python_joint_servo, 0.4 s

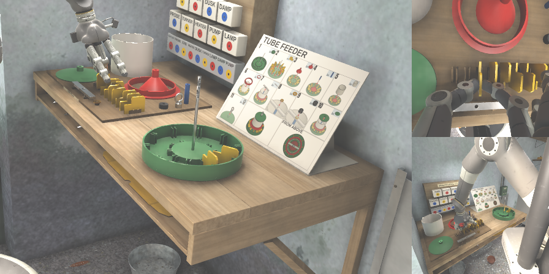R joints -89 37 -33 115 6 27 100, 375 436 917, 29 3 -96, 55 -83 14, 0, tips 0 -12 176, 30 114 166, 0 10 178, -30 114 165. Torso joints 802. Camera 703 -1223 1433, 2 92 -40, 100 2 10
arm.servo_j([-1.546, 0.653, -0.573, 2.001, 0.106, 0.476, 1.745])
arm.gripper.move(0.000)
arm.move_thumb(0.000, -0.012, 0.176)
arm.move_index(0.030, 0.114, 0.166)
arm.move_middle(0.000, 0.010, 0.178)
arm.move_ring(-0.030, 0.114, 0.165)
torso.move(0.802)

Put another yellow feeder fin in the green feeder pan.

arm.servo_j([-1.511, 0.437, -0.626, 2.080, -0.003, 0.552, 1.585])
arm.move_thumb(0.000, -0.002, 0.171)
arm.move_index(0.030, 0.101, 0.174)
arm.move_middle(0.000, -0.006, 0.170)
arm.move_ring(-0.030, 0.101, 0.174)
